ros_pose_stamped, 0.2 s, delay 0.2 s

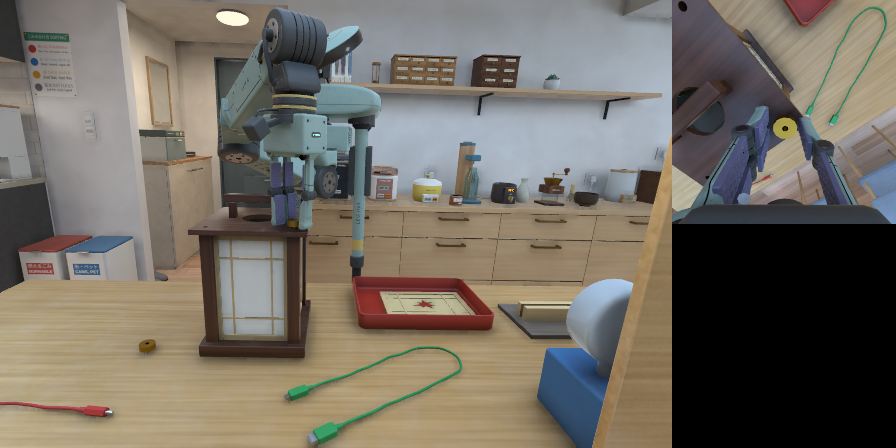R 814 65 1045, 0 0 -100, 53 85 0, 33. Base. Camera 1322 183 1159, -97 -10 -24, -11 99 3
pose: {position: {x: 0.8138, y: 0.0652, z: 1.0451}, orientation: {x: -0.275, y: -0.961, z: 0.001, w: 0.001}}
gripper: {position: 0.0332}
base: {forward: 0.0000, left: 0.0000, turn_left: 0.000}

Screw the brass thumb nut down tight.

pose: {position: {x: 0.8140, y: 0.0654, z: 1.0457}, orientation: {x: -0.061, y: -0.998, z: 0.001, w: 0.000}}
gripper: {position: 0.0192}
base: {forward: 0.0000, left: 0.0001, turn_left: 0.000}
